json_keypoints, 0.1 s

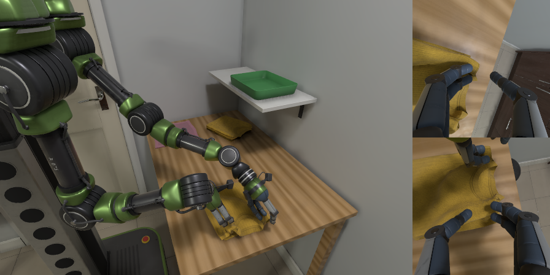R 472 -305 856, 45 -7 -89, -9 -100 4, 32, tips 0 -25 145, 12 25 146, -12 24 146. L 604 -353 839, 28 -33 -90, 21 -90 39, 31, tips 0 25 146, 12 -24 147, -12 -23 147. Base. Camera 269 -746 1457, 27 81 -52, 94 -33 -3
{"right": {"points": [418.1, -296.1, 962.9, 474.6, -278.9, 855.2, 469.8, -330.9, 857.1], "thumb": [0.0, -25.1, 145.3], "index": [11.5, 24.6, 146.2], "middle": [-11.5, 23.9, 146.3]}, "left": {"points": [570.2, -313.1, 947.4, 609.2, -375.4, 849.2, 598.7, -329.9, 829.3], "thumb": [0.0, 24.5, 145.6], "index": [11.5, -23.5, 146.5], "middle": [-11.5, -23.1, 146.9]}, "base": [0.0, 0.0, 0.000]}

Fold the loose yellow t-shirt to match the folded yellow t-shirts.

{"right": {"points": [418.3, -296.3, 982.9, 474.9, -279.2, 875.2, 470.1, -331.1, 877.1], "thumb": [0.0, -25.0, 145.3], "index": [11.5, 24.7, 146.3], "middle": [-11.5, 23.8, 146.3]}, "left": {"points": [570.8, -313.6, 967.9, 609.8, -376.1, 869.8, 599.2, -330.2, 849.7], "thumb": [0.0, 24.8, 145.7], "index": [11.5, -23.9, 147.3], "middle": [-11.5, -23.5, 147.0]}}
